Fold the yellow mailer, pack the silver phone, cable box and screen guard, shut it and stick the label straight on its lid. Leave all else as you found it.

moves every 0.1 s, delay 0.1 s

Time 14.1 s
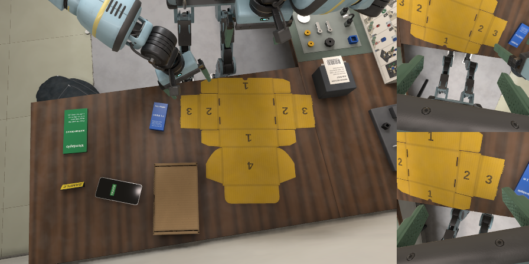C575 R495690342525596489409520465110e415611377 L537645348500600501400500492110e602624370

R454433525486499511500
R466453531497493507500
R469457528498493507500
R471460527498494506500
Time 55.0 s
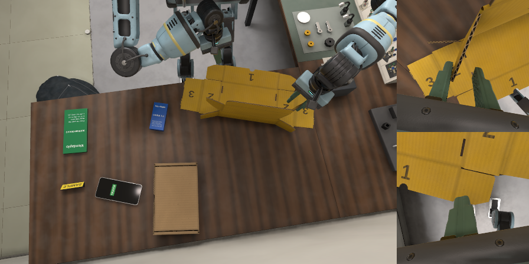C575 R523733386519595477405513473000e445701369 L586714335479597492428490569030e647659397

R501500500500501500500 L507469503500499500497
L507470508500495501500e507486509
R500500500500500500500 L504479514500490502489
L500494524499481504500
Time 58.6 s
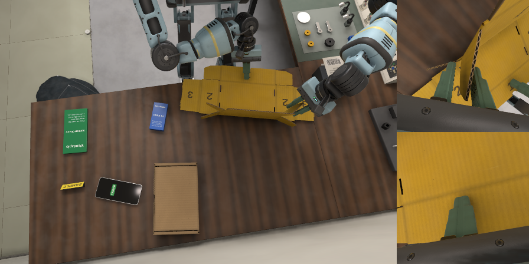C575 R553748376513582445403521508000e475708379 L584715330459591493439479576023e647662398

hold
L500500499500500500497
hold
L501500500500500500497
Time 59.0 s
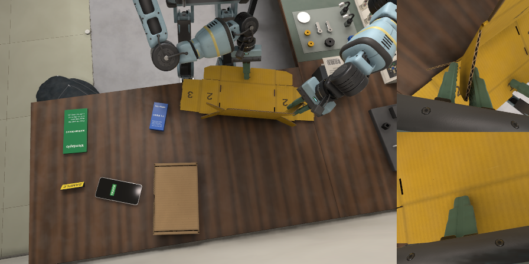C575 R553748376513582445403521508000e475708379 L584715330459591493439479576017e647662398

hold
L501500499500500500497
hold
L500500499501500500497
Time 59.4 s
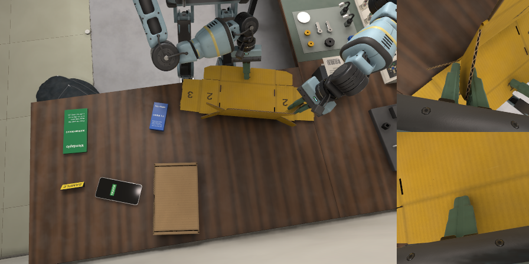C575 R553748376513582445403521508000e475708379 L584714330459591493439479576011e647662398

hold
L501501499500500500497
L501501500
hold
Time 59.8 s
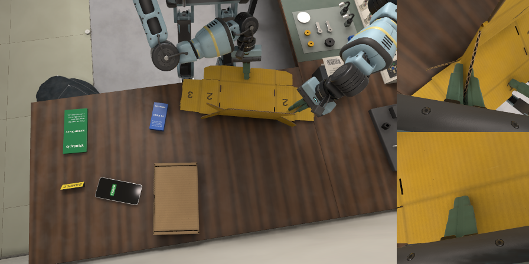C575 R553748376513582445403521508000e475708379 L584714330459591494439478576002e647662398

hold
hold
L501501499500500500507
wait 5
R499508494 L501500501498498496500
R499508489e496497496 L502500502496496492500
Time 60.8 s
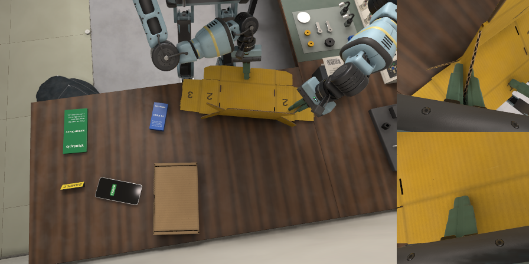C575 R553748376513582445403521508000e475708379 L584715330459591493439478576003e647662398

R499508485e496496495 L503501503495496490500
R499508484e495497496 L503502501496496490500
R498508483e495498496 L503503501496496491500
R497508483 L502503500496496491500
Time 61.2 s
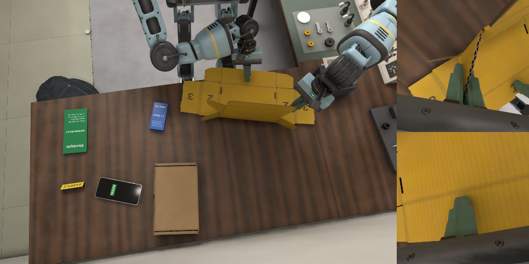C575 R554748373514583446403521508000e474707377 L584715331469594485433489573003e648661399

R497508488 L502502500
R497508492 L501501499499499496507
L501501499
hold
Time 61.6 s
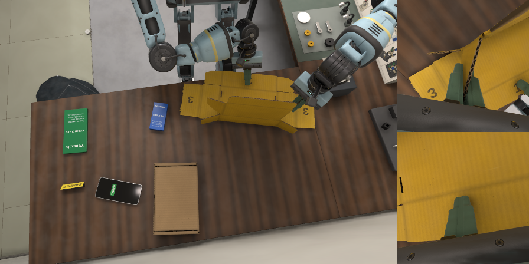C575 R554748370514583446403522508000e473706376 L585715331476595481429496571003e649660399

L501501499
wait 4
L501502499
Le499496498
hold
hold
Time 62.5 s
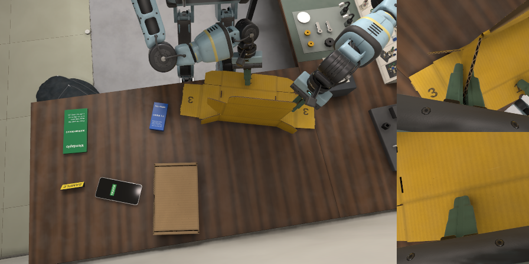C575 R554748370514583446403522508000e473706376 L585715331476595481429497571003e649660399

hold
L502503507493501498490
L503505516485502498500
L505509524479502499500
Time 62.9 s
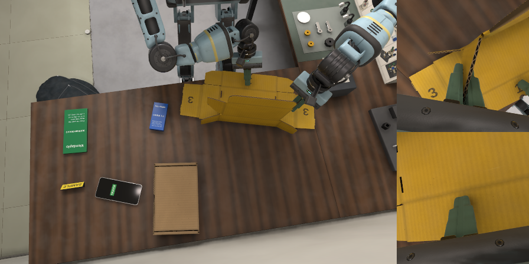C575 R554748369514583446403522508000e473706376 L585716332476594477430499571003e650659401

L506512528477501499500
L505514527477500499500
L505515523479499499500
L504515520482499499500
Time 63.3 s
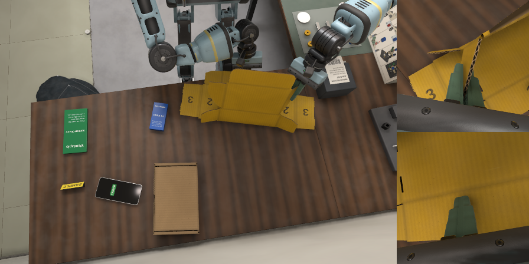C575 R554748369514583446403522508000e473706376 L586720344472581448431521569002e659662421

L504515517484499498500
L503513514487499498500
L502508508493499498500
hold
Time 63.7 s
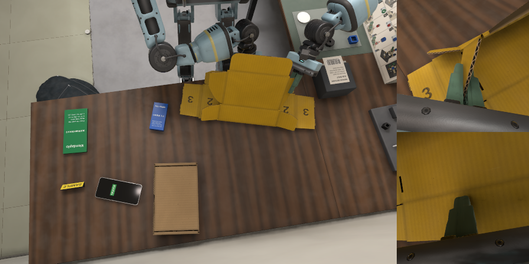C575 R554748369514583446403522508000e473706376 L587725351470564429430536562002e661663433

hold
R493498499
R487488502
R480479506501499501500
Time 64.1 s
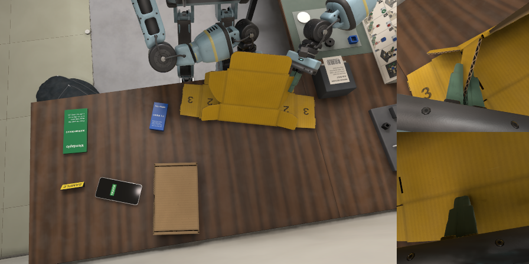C575 R553747369513583446403521508000e473706376 L587726352471563428430538561002e661663434

R474474508502497501500e480493489
R463478508503493501500e466491486
R453483506505490501500e451491487
R447485505505489502500e443489490
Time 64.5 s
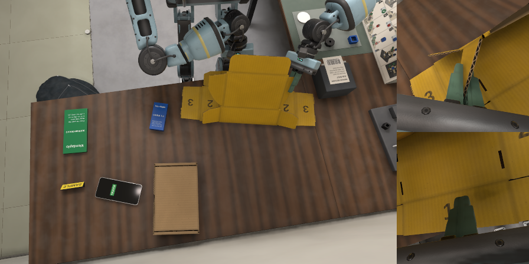C575 R541738373515584449402520503000e463703372 L588726352472564428430538561002e661664433

R446485505505489502500e441486494
R448485505506489502500e439483497
R450485502506489502500e437479501
R456486492507488501500e438473505
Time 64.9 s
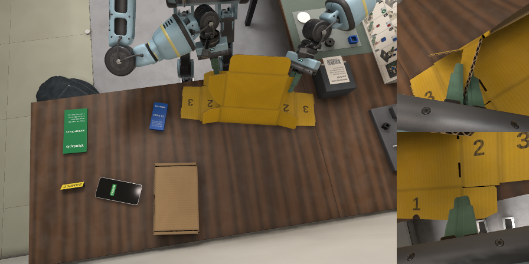C575 R519731375521589459402518489000e437698369 L587726352472564428430538561002e661664433

R463489481507487501500e441469507
R473491468508487501500e453467507
R482491456509487501500
R487491448509486501500
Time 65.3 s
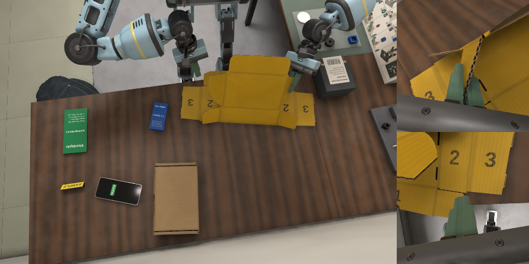C575 R503726368526593473406518472000e413685371 L587726352472564428430538561002e661664433

R490493447509486501500
R499496452508487500500
R510501459507488500500
R525507468505491500500
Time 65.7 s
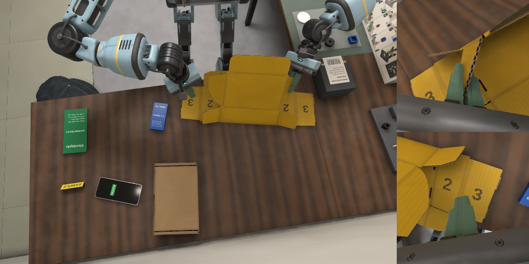C575 R499723346529595491413522457000e409676370 L587726352472564428430538561002e661664433

R538511476503493500500
R547515482502495500500e548505481
R549516486501495500500
R544516491501496500500
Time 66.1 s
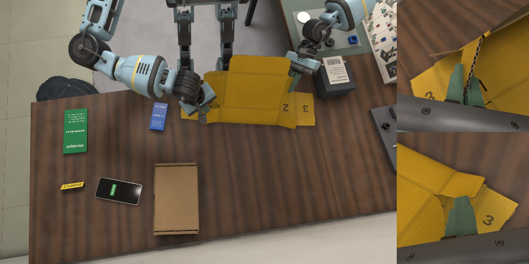C575 R514727334530596501418526448000e426678362 L587726352472564428430538561002e661664433

R535516499501497500500
R521514510 L500501501
R509513519 L500502503
R503511520 L500505507
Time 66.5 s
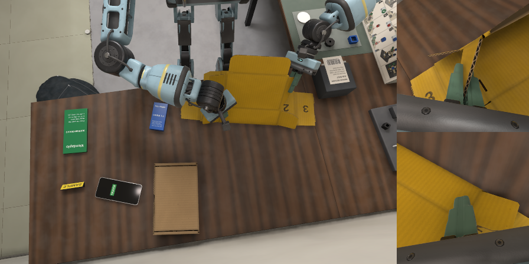C575 R529734333529595504421527445000e441681359 L588726352472564428430538561002e661664433

R502510517 L501509510
R502510515 L501512511
R502512514 L501514510
R502514512 L501515509
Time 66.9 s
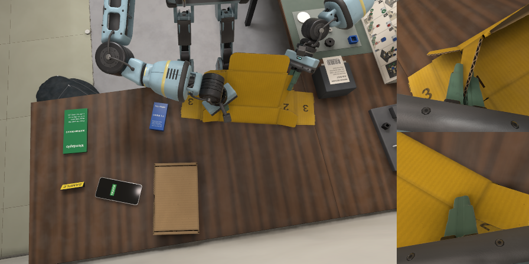C575 R530738341529595504421527445000e440685361 L588729355472562427430539560002e661664435

R502514511 L501514507
R501512508 L501511505
hold
hold
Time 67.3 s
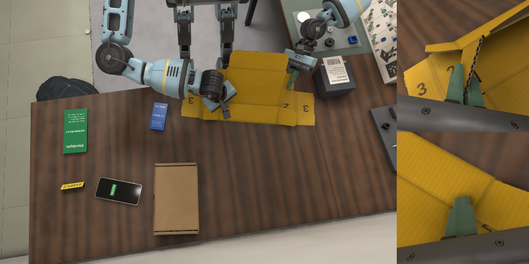C575 R530741344530595502421527445000e440687362 L588732358471560425430540559002e661665437

hold
L500507501
hold
hold
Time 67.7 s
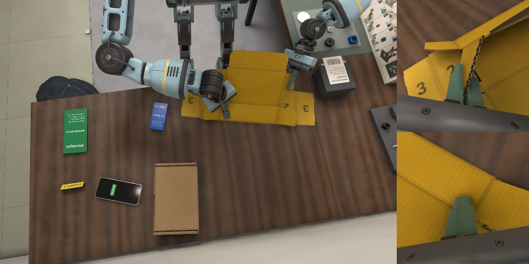C575 R530741344530595503421527445000e439687362 L588732358472560425430540559002e661665437

hold
hold
hold
hold
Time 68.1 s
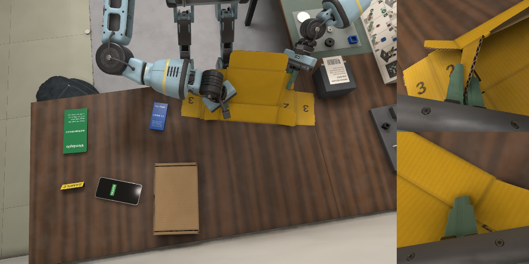C575 R530741344530595503421527445000e439687362 L588732358472560426430540559002e661665437

hold
hold
hold
hold
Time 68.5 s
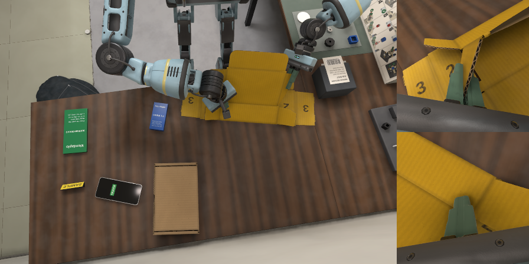C575 R530741344530595503421527445000e439687362 L588733358472561426430540559002e661665437

hold
hold
hold
hold
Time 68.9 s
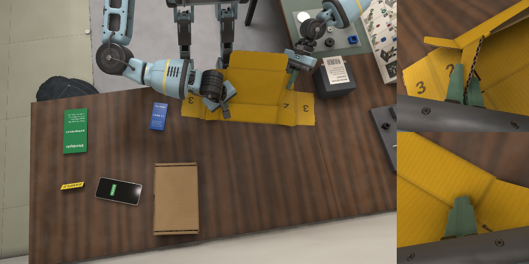C575 R530741344530595503421527445000e440687362 L588733358472561426430540559002e661665437

hold
R501508503
R501510504
R501513504
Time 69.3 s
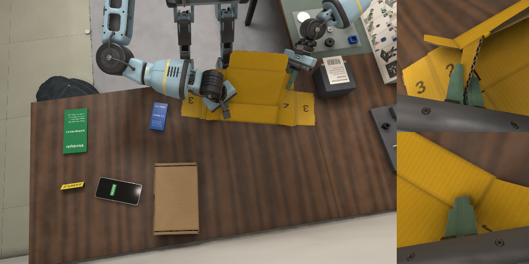C575 R530741344530595503421527445000e440687362 L588733358472561426430540560002e661665437

R501515505
R501518505
R501519505
R500520505
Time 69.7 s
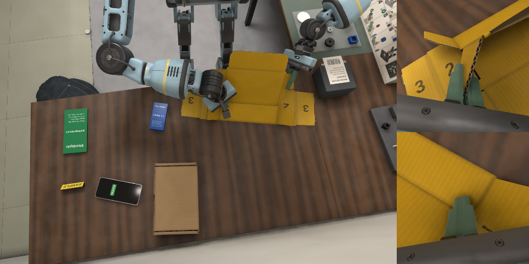C575 R530742344530595503421527445000e439688363 L588733359472562427430539560002e661665436

R500521505
R500521505
R501521505
R501521505
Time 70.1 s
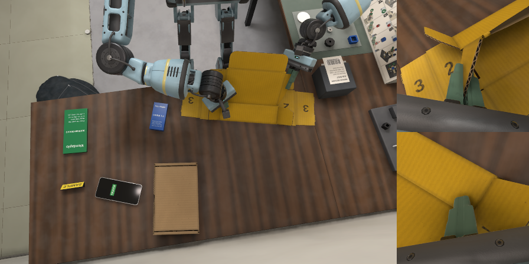C575 R530743345531595503421527445000e439688363 L588734359472563427430539560002e661665436

R501521505
R500521504
R500521504
R500521504
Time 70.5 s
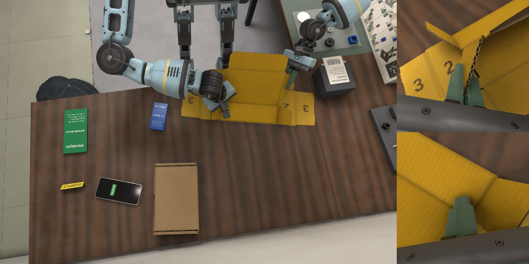C575 R530743345531595503421527445000e439688363 L588734359472564428430538561002e661665436

R501521504
R501521504
R501521504
R500522504
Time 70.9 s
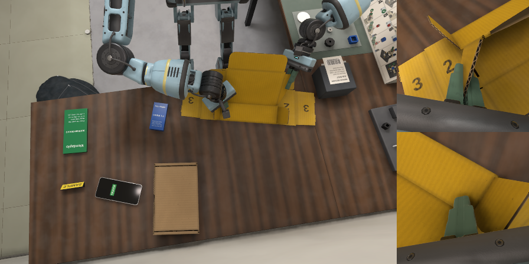C575 R530744345531595503421527445000e440689363 L588734359473564428431539561002e661665436

hold
hold
R500522504
hold
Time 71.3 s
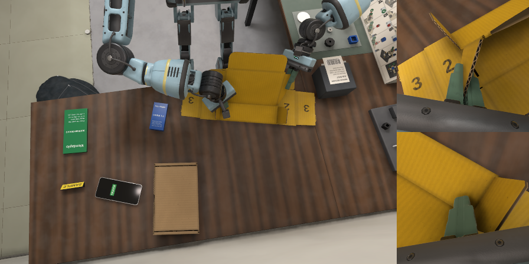C575 R530744345531595503421527445000e439689363 L588734359473564428431539561002e661665436

R500523504
hold
hold
R501514501501499501500 L500494499499498501500
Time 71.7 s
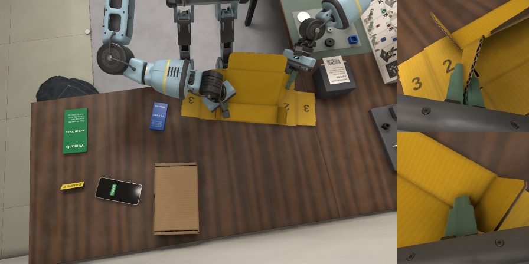C575 R530744345531595503421527445000e439689363 L588734359473564428431539561002e661665436

R501505499501497501500 L499488500500496501500
R502497496500497501500 L500485496501497501500
R502489492499498501500 L500484491503499501500
R500483483499499500500 L500485488507500501500
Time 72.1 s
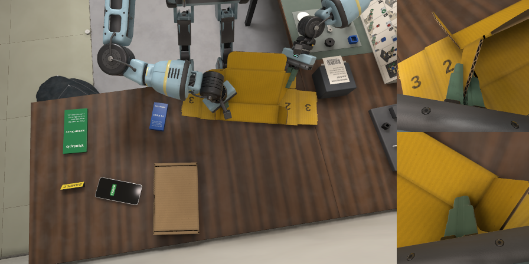C575 R531743345530595505423527443000e440688362 L588730358476565427429539558002e661665435

R497479474 L499487487510500500500
R491477468 L499488487511500499500
R483476469500501500500 L499489487512500499500
R469476480499503500500e475483499 L499490487512500499500
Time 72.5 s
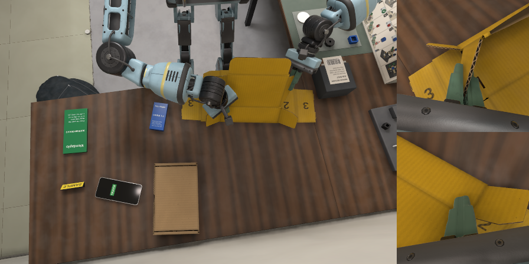C575 R529734335530595505423527442000e441683360 L588724353476573437428531563002e661663431

R456478493498505500500 L499492487512500499500
R450479501497506501500 L498492487512499498500
R452482507497506501500 L498493487513499498500
R464488520496507501500 L499493486514500498500
